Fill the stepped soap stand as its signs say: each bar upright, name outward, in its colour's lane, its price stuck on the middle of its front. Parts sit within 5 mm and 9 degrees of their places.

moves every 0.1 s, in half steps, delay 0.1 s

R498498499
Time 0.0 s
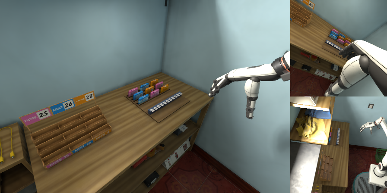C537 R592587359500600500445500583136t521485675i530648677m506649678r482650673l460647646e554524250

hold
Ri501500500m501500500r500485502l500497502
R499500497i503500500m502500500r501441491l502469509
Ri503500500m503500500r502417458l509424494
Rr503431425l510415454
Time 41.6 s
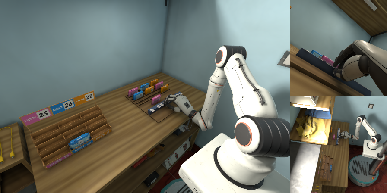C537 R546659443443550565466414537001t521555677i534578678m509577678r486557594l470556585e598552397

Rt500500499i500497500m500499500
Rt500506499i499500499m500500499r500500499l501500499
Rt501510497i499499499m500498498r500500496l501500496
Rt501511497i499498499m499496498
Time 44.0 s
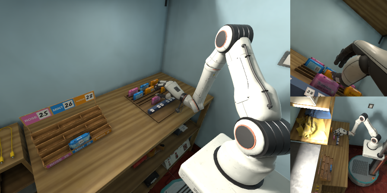C537 R528641456444559558458419542041t521532676i533594677m508595678r486557587l469556578e585529384

Ri500502501r500500503l501500502
Rt501498500r500500503l501500502
Rt501502500r500500503l500500502
Rt500504500r500500503l500500502
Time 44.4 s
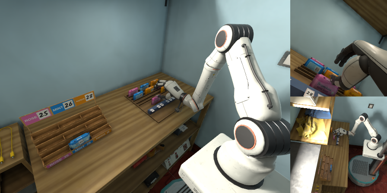C537 R529641456444559558459419542045t522529676i533595678m508595678r486557591l470556581e585529384

R503504499498500499500t500505500r500500503l500500502
R501516498496498494500t500505501l500500502
R501524498491498490500t500505501
R501522498486500486500l501499502
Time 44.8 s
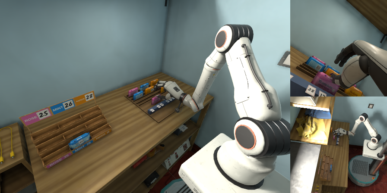C537 R529645456446563556455423545039t522535677i533595678m508595678r486557593l469556583e585530384

R498518499483500484500t499503500
R498516499480500481500
R497514501477500477500
R494514504474500474500t500501500
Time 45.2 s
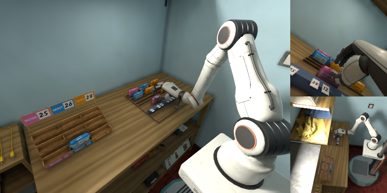C537 R528650456456578545445437555036t521538677i533595678m508595678r486557594l470555585e584524379

R493514506471500471500
R490514509466500466500
R490512509467500465500
R490512509472502469500
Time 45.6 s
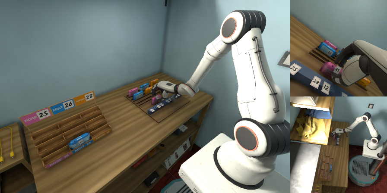C537 R527656457478595522433469567036t521538677i533595678m508595678r486557594l470555585e581517372

R492512508474502474500t500501500i500498500
R492512508477502477500i500494500m500495500
R494510508484500480500i500494500
R495510507487500484500i500494500m500495500
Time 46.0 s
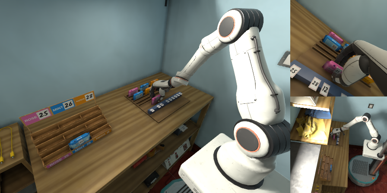C537 R526659458492599507430489571030t521539677i533590678m508592678r486557594l470555585e577518371

R496510505489500489500i500494500m500495500
R497510503493500491500i500494500m500495500
R499512502496500494500i500493500m500495500
R499510502497500497500i500493500m500495500
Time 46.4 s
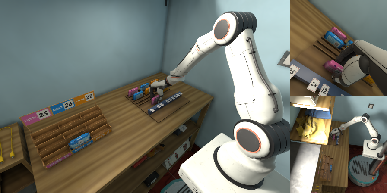C537 R525662459500600500430499571023t521539677i534582679m508585678r486557594l470555585e575520373

Ri500493499m500495500
Ri500498499m500495500
Rm500495500
Rm501495500
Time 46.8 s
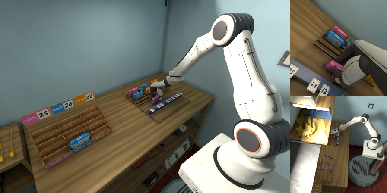C537 R525662459500600500430500571020t521538677i534579678m509580678r486557594l470555585e574521374

Rt501506499i500497499m500499499
Rt501511498i499496499m500499498r500501498l500501498
Rt501515497i499495499m499497498r500500496l501500496
Rt501513497i499494498m500495497r500500496l501501496
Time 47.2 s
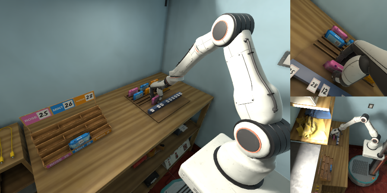C537 R525662459500600500430500571018t521541677i534579678m509580678r486557591l470556582e575521374

Rr500500496l501501496
Rr500500496l501501496
Rr500500496
Ri498494498m499495498r500501496l500501497
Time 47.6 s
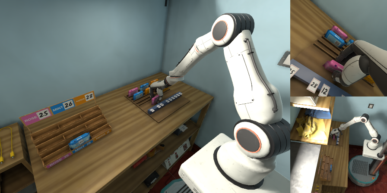C537 R525662459500600500430500571018t521541677i534579678m509580678r486557586l471557578e575521374

R500498496r499501496l500501497
hold
Rr499501497l500501497
hold
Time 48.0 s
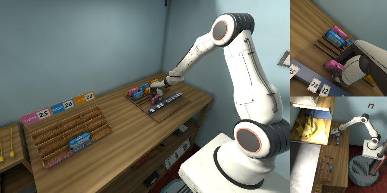C537 R525662459500600500430500571018t521541677i534579678m509580678r486558582l469559574e574520373

hold
R501500498t501511498r500502498l500501499
hold
R501502498
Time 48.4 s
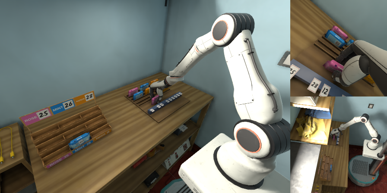C537 R525663459500600500430500571018t521540677i534579678m509580678r486560580l469560572e574521373

R501504498t501509498i499495498m500496498r500501499
Rt500503499i500499499m500499499r499500500
R501506498t500499500i500501500m500501500r500499500
Rt500499500i500502500m500502500
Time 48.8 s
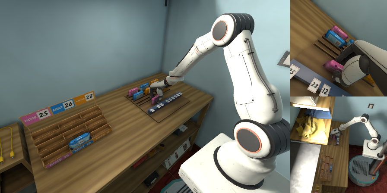C537 R525663459500600500430500571020t521539677i534580678m509581678r486559580l469560572e574521374

R503500499t500498500i500502500m500502500
R503490497502500501500t500497500i500503500m500503500
R507480494t500494500i500507500m500507500r500500502l500499502
R507474494505500504500t500498500i500510500m500509500r500499505l501497504
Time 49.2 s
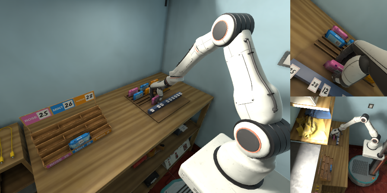C537 R526661458500600501430499571027t521536677i534584678m509585678r486559580l469559573e575520373

R505478493506500507500t501502500l501497508
R506484492507500509500t501505500r500499509l500499505
R505488493510500513500t500505500r500499507l500499503
R507492494514500514500r500499506l501500502
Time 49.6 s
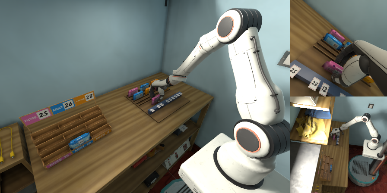C537 R526657458491599508430488571031t521540677i534591678m509592678r486557591l469556580e577517370

R507496494514500512500t500502500r500500503l501500502
R506498496512500512500r500500503l501500502
R503498497508500508500l500500502
R503500497505500504500l500500502
